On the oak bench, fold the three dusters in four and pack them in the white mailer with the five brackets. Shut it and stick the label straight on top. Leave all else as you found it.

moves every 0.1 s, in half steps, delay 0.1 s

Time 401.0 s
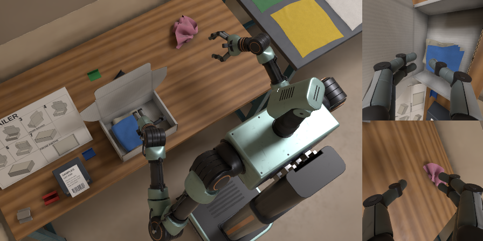C568 R559870490433566534490447584060t500461645i512537647m488538647e641868414 L483874403475576560543564437023t500520645i512481646m488481646e509854294

R480510517484530509500
R478510518484530509500
R479512520484530509500
R479512520484530509500
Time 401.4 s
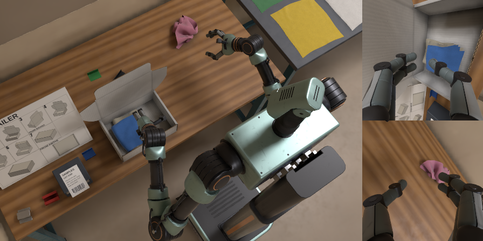C568 R555872495436566541513457589060t500461645i512537647m488538647e632868411 L483874403475576560543564437023t500520645i512481646m488481646e509854294

R479512520485532511500
R477516520485532511500
R475518521483530512500
R474520523481530513500
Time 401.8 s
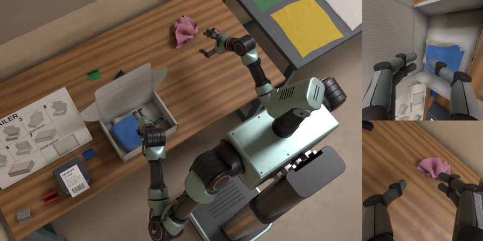C568 R549876500442566547538471588060t500461645i512537647m488538647e623867410 L483874403475576560543564437023t500520645i512481646m488481646e509854294

R475524525481530513500
R473530528480530515500
R471534528480530515500
R471538528480530515500
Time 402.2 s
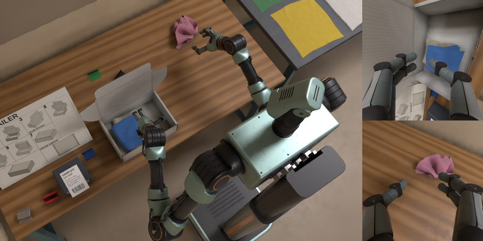C568 R544881505445567549556486582060t500461645i512537647m488538647e618865412 L483874403475576560543564437023t500520645i512481646m488481646e509854294

R470538529479530513500
R471538528482526510500
R476530525487522506500
R484522516492516502500
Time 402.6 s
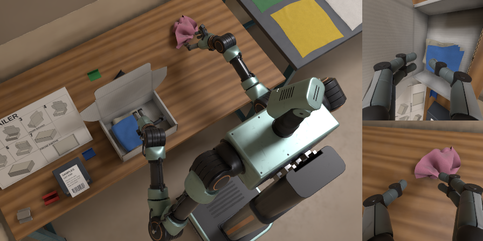C568 R538890511449570550572503569060t500461645i512537647m488538647e613862417 L483874403475576560543564437023t500520645i512481646m488481646e509854294

R490512509496510501500
R497504503498504501500
hold
L502498499
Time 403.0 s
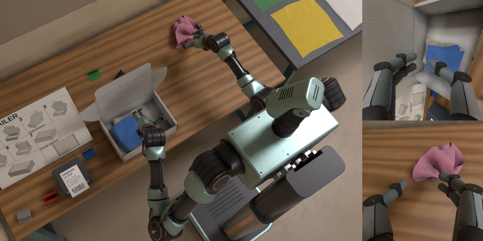C568 R535893514453571551578507562060t500461645i512537647m488538647e610859420 L483874403475576560543564437023t500520645i512481646m488481646e509854294

hold
Ri500501500
Rt500495501i500506501m500505501
Rt500483504i500517503m500517503
Rt500472502i500527502m500524502
Rt500471499i500526500m500530499
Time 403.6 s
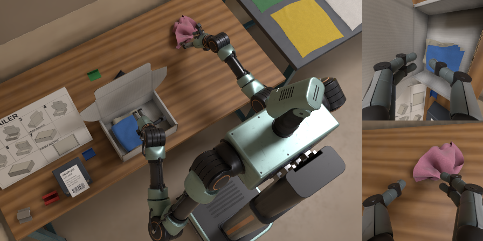C568 R535893514452571551578507563072t500455647i512544648m488544648e610859420 L482874403475576560543564437023t500520645i512481646m488481646e509854294

Ri500520497m500521497
Rt500490497i500511497
Ri500506498
Rt500498499
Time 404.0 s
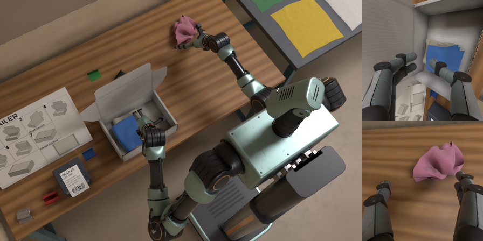C568 R535893514452571551578507563126t500427646i512571647m488572647e610859420 L482874404475576560543564437023t500520645i512481646m488481646e509854294

Rt500504500i500496500m500497500
Rt500512500i500488500m500488500
R502500499t500512500i500488500
R502502499502498499500t500510499i500489499m500490499
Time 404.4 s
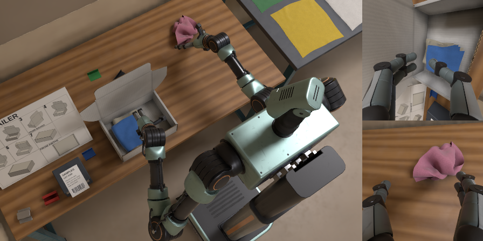C568 R535893514452571551578507563115t500434646i512565647m488565647e610859420 L482874404475576560543564437023t500520645i512481646m488481646e509854294

R502506499504496499500t500507499i500489499m500490499
R501508497503496497500t500505500i500489500m500489500
R499508498503496497500t500505500i500487500m500488500
R499506498503494497500t500506500i500487500m500488500
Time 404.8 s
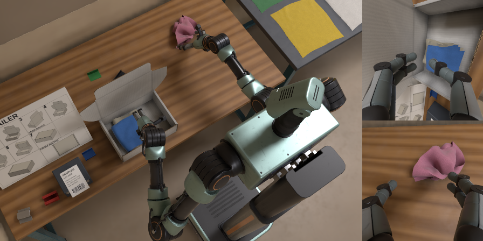C568 R535895514452571552576504564093t500442646i512552646m488553647e610860419 L482874404475576560543564437023t500520645i512481646m488481646e509854294

R499508498503494497500t500508500i500488500m500488500
R499508498505496496500t500509500i500488500m500488500
R499508498505496496500t500509500i500488500m500488500
R501508497504494499500t500509500i500488500m500488500
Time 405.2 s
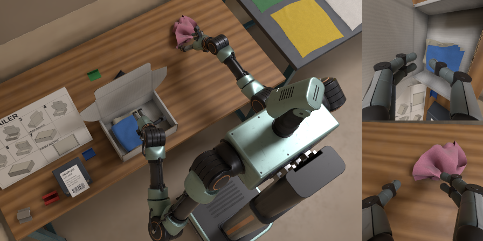C568 R534897513452571552574500567070t500451646i512537646m488539647e609860419 L482874404475576560543564437023t500520645i512481646m488481646e509854294

R501508497504494499500t500509500i500488500m500488500
R501508497503494497500t500510500i500494500m500489500
R499506498503496497500t500512500i500495500m500495500
R499506498505496496500t500512500i500496500m500496500
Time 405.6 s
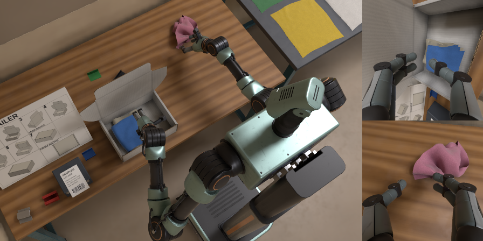C568 R534899513452571552571497570048t500461646i512526646m488526647e610860419 L482874404475576560543564437023t500520645i512481646m488481646e509854294

R499508498503494497500t500512500
R499508498502494499500t500502499i500497499m500496499
R500506500503496501500t500508497i500492498m500491498
R501508497504496499500t500503500i500499500m500499500
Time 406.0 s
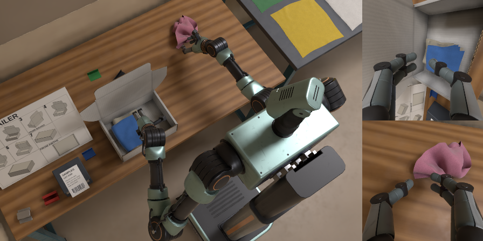C568 R533901513451570551569495573032t500474645i512522646m488523646e610860419 L482874403475576560543564437023t500520645i512481646m488481646e509854294

R501510497503494497500t500510498i500495499m500495499
R499508498503494497500t500499501i500504501m500504501
R500506500504494499500t500499501
R499506498504496499500
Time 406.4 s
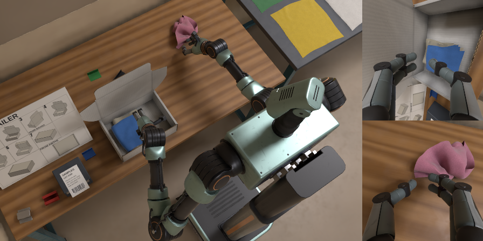C568 R533903513450570551565491575023t500479644i512519646m488519646e610860419 L482874403475576560543564437023t500520645i512481646m488481646e509854294

R501508497505496496500
R499508498504494494500
R499508498506494494500
R499508498507494496500
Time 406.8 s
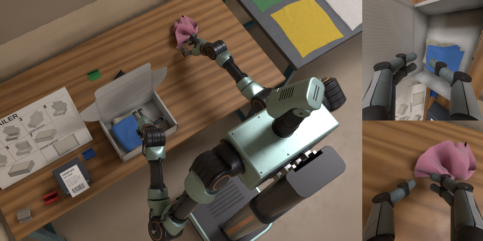C568 R532905513450570552563488577028t500477645i512522646m488522646e610860419 L482874403475576560543564437023t500520645i512481646m488481646e509854294

R501510496505496496500
R501506497503496497500
R499504498501496497500
R500502500502496499500
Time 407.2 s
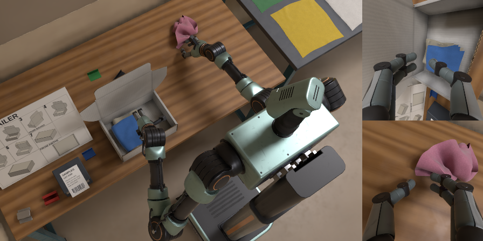C568 R532907512451569552559483579028t500477645i512522646m488522646e610860419 L482874403475576560543564437023t500520645i512481646m488481646e509854294

R502502499
hold
hold
hold
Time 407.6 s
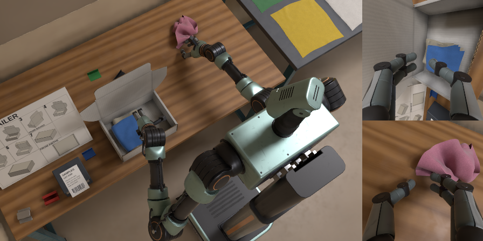C568 R532908512450569552558482579028t500477645i512522646m488522646e610860419 L482874403475576560543564437023t500520645i512481646m488481646e509854294

hold
R499498503
R497498505
R496500508
R496502508
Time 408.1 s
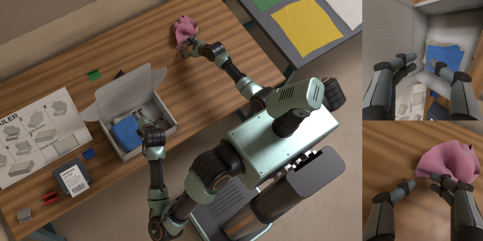C568 R531908513450569552558482579028t500477645i512522646m488522646e609859420 L482874403475576560543564437023t500520645i512481646m488481646e509854294

R494500508
R494500506
R496500506499500498500
R496502508
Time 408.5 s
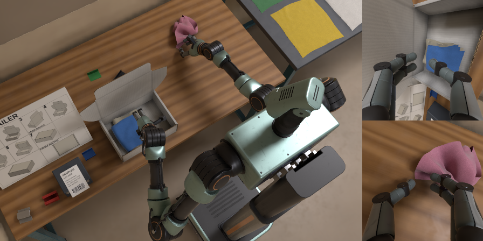C568 R530909515450569552558482579028t500477645i512522646m488522646e608858422 L482874404475576560543564437023t500520645i512481646m488481646e509854294

R494502508
R494504508
R496504508
R496502508
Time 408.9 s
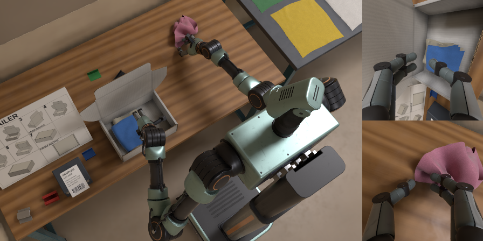C568 R528910517451570552558482580028t500477645i512522646m488522646e607856425 L482874404475576560543564437023t500520645i512481646m488481646e509854294

R496504506
R496504506
R497506505
R498506507
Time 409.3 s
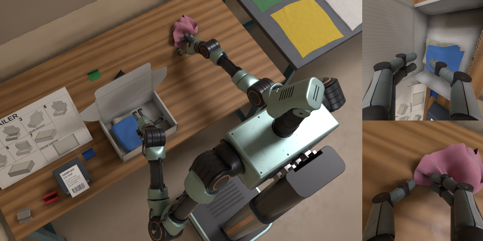C568 R527911518451570552558482580028t500477645i512522646m488522646e605854427 L482874403475576560543564437023t500520645i512481646m488481646e509854294

R498504507
R497504505
hold
hold
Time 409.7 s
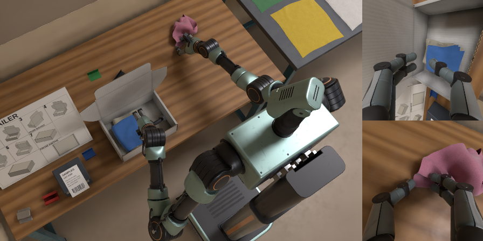C568 R526913519451570552558482579028t500477645i512522646m488522646e604852430 L482874403475576560543564437023t500520645i512481646m488481646e509854294

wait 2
Rt500499500
R502498499503500501500
R502498499506500504500
R502496499509500508500
R503494501509500510500
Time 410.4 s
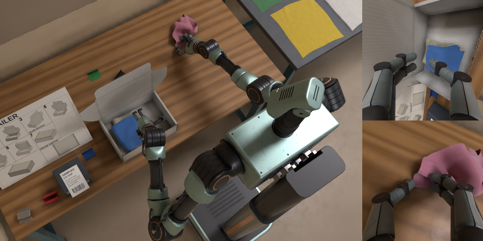C568 R526913519450568553558481579028t500477645i512522646m488522646e604853429 L482874403475576560543564437023t500520645i512481646m488481646e509854294

R502496506513500513500
R501498508513502513500
R502502506512502511500
R501502504509502508500
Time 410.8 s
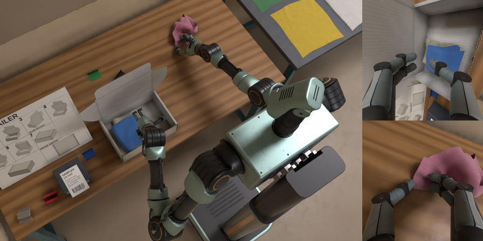C568 R526912521445560559560479577029t500477645i512522646m488522646e606854427 L482874403475576560543564437023t500520645i512481646m488481646e509854294

R503504501
hold
R502500499
hold
